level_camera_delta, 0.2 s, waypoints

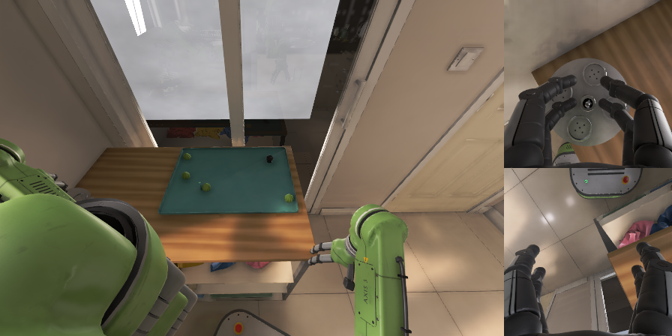R 253 604 174, 0 100 0, -91 0 42, 126, tips 18 -74 147, 18 74 147, -18 74 147, -18 -74 147. L -639 477 338, -43 87 26, 51 0 86, 30, tips 18 23 146, 18 -23 147, -18 -24 147, -18 24 147. Base. Head 25 46. Camera 664, 0 72 70, 100 0 0

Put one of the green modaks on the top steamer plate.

R500500500500500500500 L500497500500500500503t500502500i500498500m500499500r500502500 B500500500 E499500
